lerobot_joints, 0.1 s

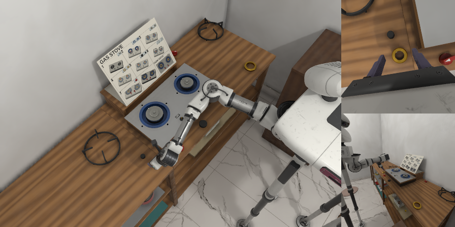R joints -12 99 -106 97 67 -82 -72, 631 456 871, 51 3 -86, 8 -100 1, 73. Torso joints 640. Base. Camera 89 754 2263, 42 -33 -85, -69 -72 -6
{"j1.pos": -12.1, "j2.pos": 98.5, "j3.pos": -106.2, "j4.pos": 96.8, "j5.pos": 66.6, "j6.pos": -81.9, "j7.pos": -71.6, "grip.pos": 67, "t1.pos": 639.8, "forward.pos": 0.0, "left.pos": 0.0, "turn_left.pos": 0.0}

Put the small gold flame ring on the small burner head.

{"j1.pos": -12.6, "j2.pos": 97.5, "j3.pos": -107.8, "j4.pos": 95.8, "j5.pos": 65.6, "j6.pos": -80.5, "j7.pos": -71.3, "grip.pos": 67, "t1.pos": 639.9, "forward.pos": 0.0, "left.pos": 0.0, "turn_left.pos": 0.0}
